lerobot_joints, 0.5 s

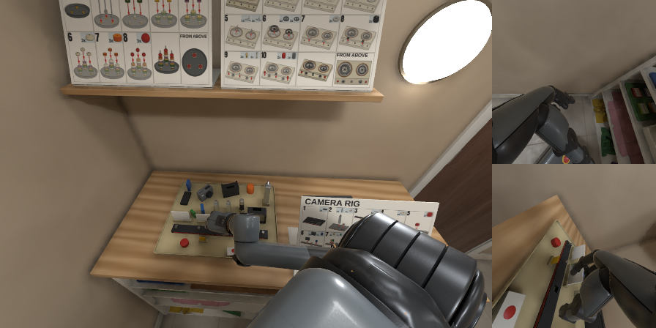R joints -14 42 -35 120 -10 -45 15, 457 -216 964, 30 -30 -90, 82 57 8, 38, tips 17 9 124, 27 84 125, 6 44 75, -13 40 67. L joints -28 6 10 75 61 -35 20, 245 303 690, 26 -76 -60, -49 -64 59, 96, tips 17 13 122, 29 -106 123, 6 -107 125, -18 -107 121. Torso joints 856. Base. Head -40 42. Camera 114 -54 1618, 57 -48 -67, -64 -77 0
{"right_j1.pos": -13.8, "right_j2.pos": 42.2, "right_j3.pos": -34.8, "right_j4.pos": 119.9, "right_j5.pos": -10.0, "right_j6.pos": -45.4, "right_j7.pos": 15.1, "right_grip.pos": 40, "right_thumb_x.pos": 16.8, "right_thumb_y.pos": 8.8, "right_thumb_z.pos": 123.8, "right_index_x.pos": 26.9, "right_index_y.pos": 83.6, "right_index_z.pos": 125.1, "right_middle_x.pos": 5.6, "right_middle_y.pos": 44.0, "right_middle_z.pos": 75.0, "right_ring_x.pos": -13.1, "right_ring_y.pos": 40.3, "right_ring_z.pos": 66.9, "left_j1.pos": -28.0, "left_j2.pos": 6.1, "left_j3.pos": 9.5, "left_j4.pos": 74.6, "left_j5.pos": 60.6, "left_j6.pos": -34.9, "left_j7.pos": 19.8, "left_grip.pos": 100, "left_thumb_x.pos": 16.9, "left_thumb_y.pos": 12.7, "left_thumb_z.pos": 121.9, "left_index_x.pos": 29.1, "left_index_y.pos": -106.0, "left_index_z.pos": 123.5, "left_middle_x.pos": 5.6, "left_middle_y.pos": -106.9, "left_middle_z.pos": 124.6, "left_ring_x.pos": -18.0, "left_ring_y.pos": -107.0, "left_ring_z.pos": 121.0, "t1.pos": 856.1, "forward.pos": 0.0, "left.pos": 0.0, "turn_left.pos": 0.0, "pan.pos": -39.9, "tilt.pos": 41.9}

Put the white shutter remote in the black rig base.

{"right_j1.pos": -24.4, "right_j2.pos": 51.2, "right_j3.pos": -36.1, "right_j4.pos": 122.2, "right_j5.pos": -11.2, "right_j6.pos": -29.0, "right_j7.pos": 10.8, "right_grip.pos": 40, "right_thumb_x.pos": 17.0, "right_thumb_y.pos": 9.4, "right_thumb_z.pos": 123.7, "right_index_x.pos": 27.0, "right_index_y.pos": 83.2, "right_index_z.pos": 125.0, "right_middle_x.pos": 5.6, "right_middle_y.pos": 44.1, "right_middle_z.pos": 75.1, "right_ring_x.pos": -13.4, "right_ring_y.pos": 40.5, "right_ring_z.pos": 66.9, "left_j1.pos": -27.9, "left_j2.pos": 6.1, "left_j3.pos": 9.5, "left_j4.pos": 74.5, "left_j5.pos": 60.5, "left_j6.pos": -34.8, "left_j7.pos": 19.8, "left_grip.pos": 100, "left_thumb_x.pos": 16.9, "left_thumb_y.pos": 12.7, "left_thumb_z.pos": 121.9, "left_index_x.pos": 29.1, "left_index_y.pos": -106.0, "left_index_z.pos": 123.5, "left_middle_x.pos": 5.6, "left_middle_y.pos": -106.9, "left_middle_z.pos": 124.6, "left_ring_x.pos": -18.0, "left_ring_y.pos": -107.0, "left_ring_z.pos": 121.0, "t1.pos": 856.4, "forward.pos": 0.0, "left.pos": 0.0, "turn_left.pos": 0.0, "pan.pos": -39.9, "tilt.pos": 41.9}
